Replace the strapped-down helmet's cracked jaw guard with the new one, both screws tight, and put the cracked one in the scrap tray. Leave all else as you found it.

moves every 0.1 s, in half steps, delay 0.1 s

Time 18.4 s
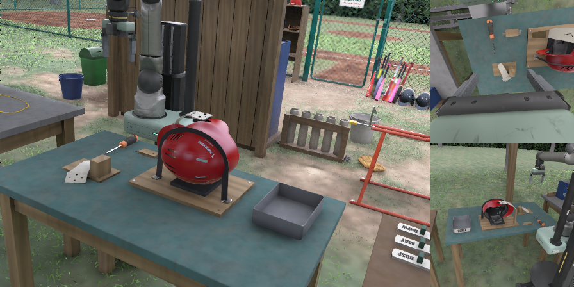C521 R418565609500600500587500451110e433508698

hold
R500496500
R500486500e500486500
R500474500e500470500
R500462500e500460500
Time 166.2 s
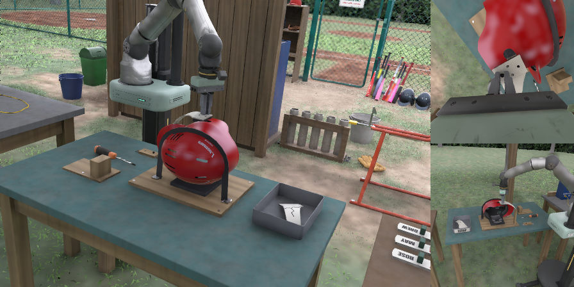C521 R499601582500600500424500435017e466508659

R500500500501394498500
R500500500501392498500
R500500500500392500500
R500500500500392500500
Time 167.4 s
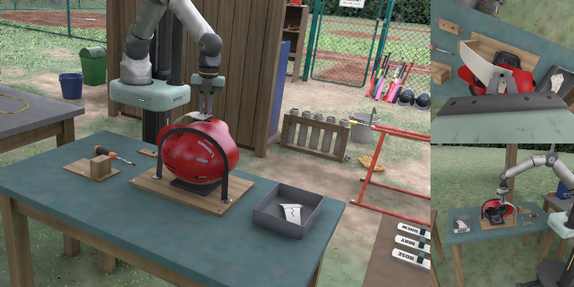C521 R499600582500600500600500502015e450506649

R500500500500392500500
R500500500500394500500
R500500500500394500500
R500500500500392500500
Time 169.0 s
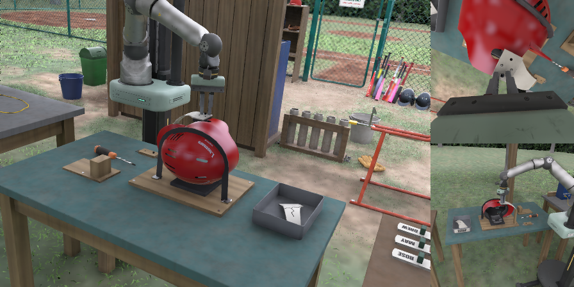C521 R499601582500600500401500485015e430515634

R500502500500408500492
R498500499500482500500
R500500500500564500500
R500500500500602500500
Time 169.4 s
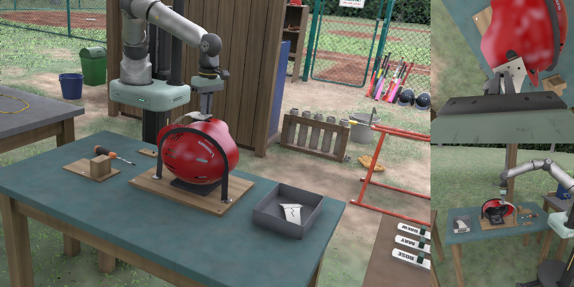C521 R499601582500600500422500437008e427518632

R500500500500608500497
R500500500500608500505
R500500500502608501500
R500500500502608501500
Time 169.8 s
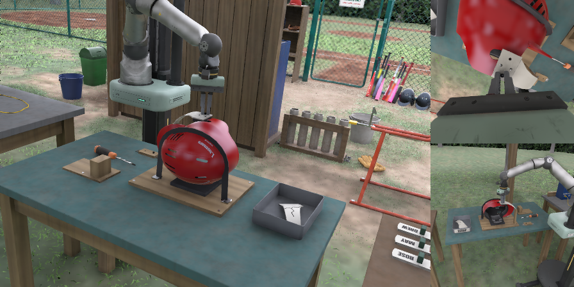C521 R499601582500600500401500511008e432514635

R500500500500608500500
R502500501500608500500
R502500501500606500500
R502500501500606500500
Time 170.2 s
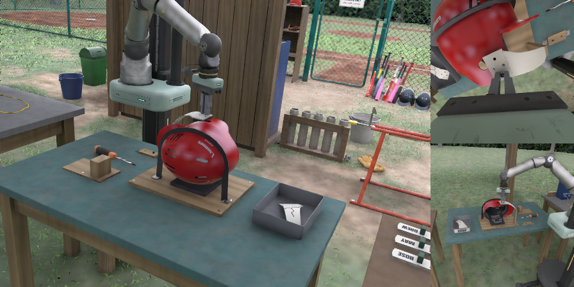C521 R499601582500600500441500581008e437511639

R502500501500608500500
R502500501500608500500
R502500501500606500500
R502500501502606501500
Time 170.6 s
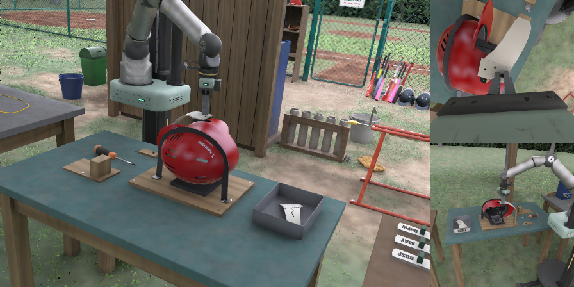C521 R499601582500600500518500598008e442508643

R502500501502608501500
R502500501500608500500
R502500501498608499500
R502500501500608500500
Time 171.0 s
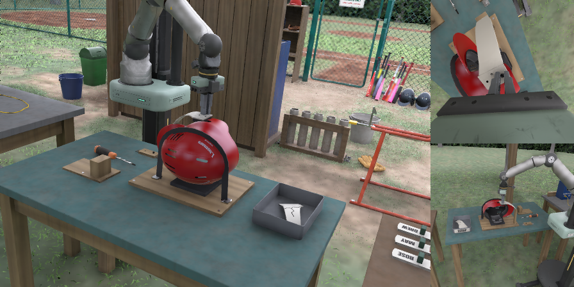C521 R499601582500600500584500554008e447507647

R500502500500606500500
R500502500500606500500
R500502500501608498500
R502502501500608500500
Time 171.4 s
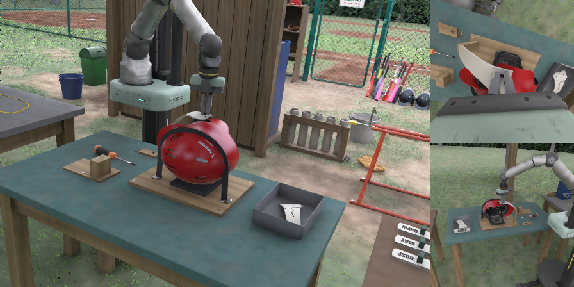C521 R499601582500600500597500476008e453506650

R500502500500608500500
R500502500500606500500
R500502500500606500500
R500502500500608500500
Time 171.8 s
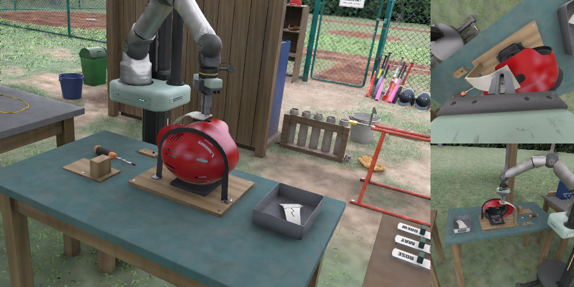C521 R499601582500600500548500412008e458506654

R500502500500608500500
R500502500500608500500
R500502500502608501500
R500502500502606501500
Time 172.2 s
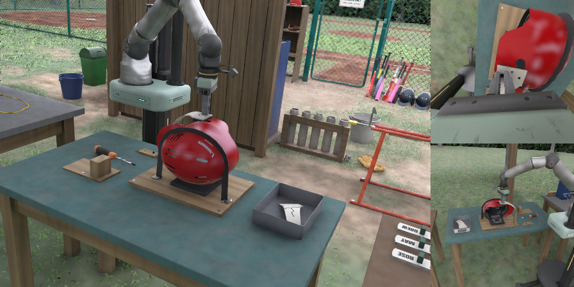C521 R499601582500600500469500405008e463507657

R500502500500598500500
R500502500500562500500
R500502500499522502500
hold
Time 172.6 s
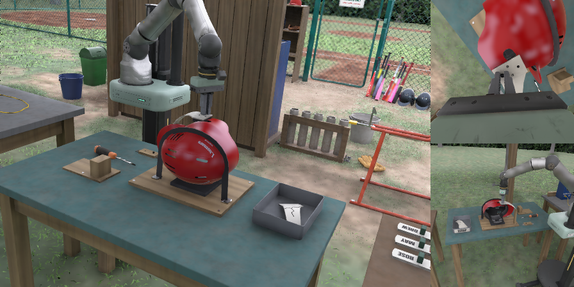C521 R499601582500600500416500445008e467508659

hold
R500502500500454500510
R502502501500408500507
R500500500501394498500
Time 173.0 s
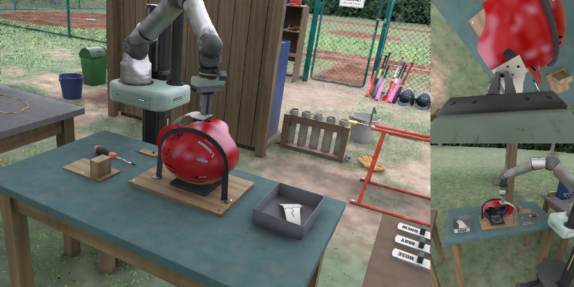C521 R499601582499600500424499435018e467508659

R500500500500392500500
R500500500500392500500
R500500500500392500500
R498500499500394500500
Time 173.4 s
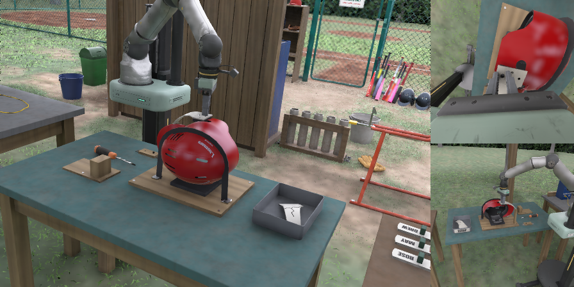C521 R499601582500600500495500400015e461507656

R500500500500394500500
R500500500500392500500
R500500500500392500500
R500500500500394500500
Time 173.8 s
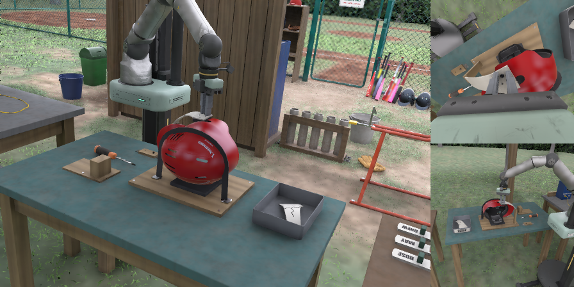C521 R499601582500600500570500428015e456506652

R500500500500394500500
R500500500500394500500
R500498500500392500500
R500500500500392500500
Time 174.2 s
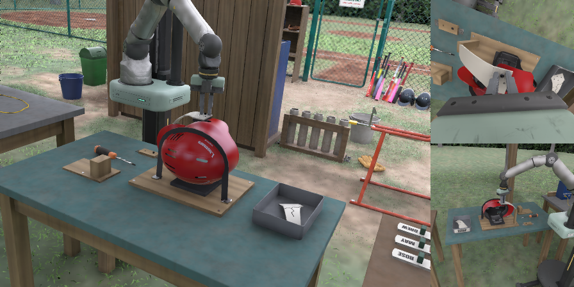C521 R499601582500600500600500501015e450506649

R500500500500392500500
R500500500500392500500
R500500500500394500500
R500500500500394500500
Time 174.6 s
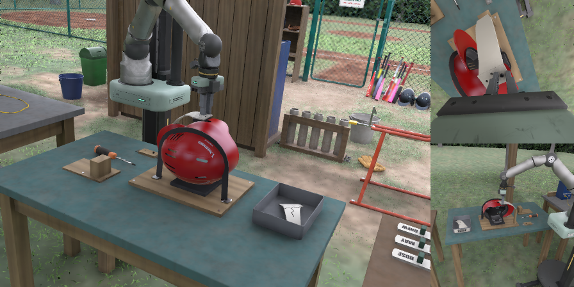C521 R499601582500600500567500574015e445507645

R500500500500394500500
R500500500500392500500
R500500500500392500500
R500500500500392500500
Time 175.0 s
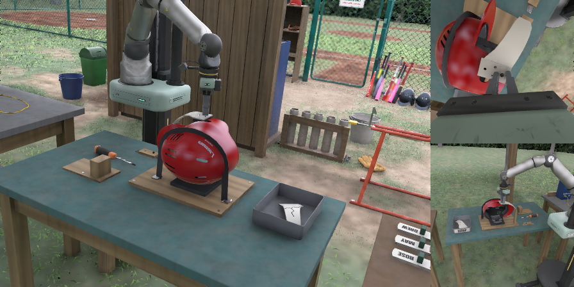C521 R499601582500600500492500600015e440509642

R498500499500394500500
R500500500500394500500
R500500500500392500500
R500500500498392499500
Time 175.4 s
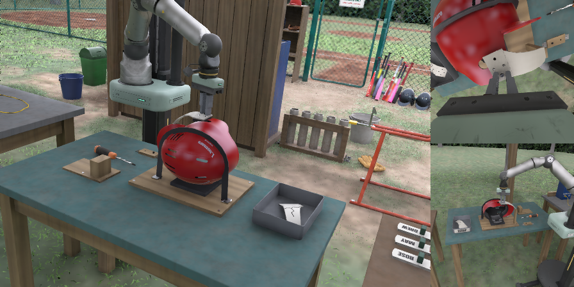C521 R499601582500600500422499563015e435512638

R500502500500392500500
R500500500500392500500
R501500498500394500500
R500500500500394500500
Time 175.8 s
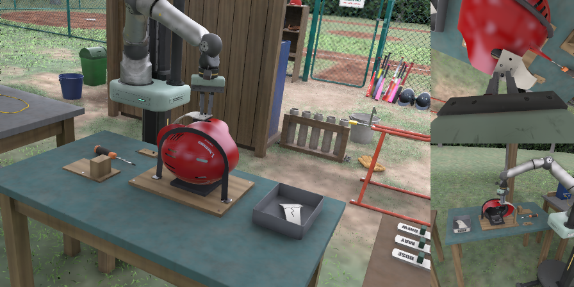C521 R499601582500600500401500485015e430515634

R500500500501408498492
R500500500500484500500
R500500500500564500500e506492507
R500500500500600500500
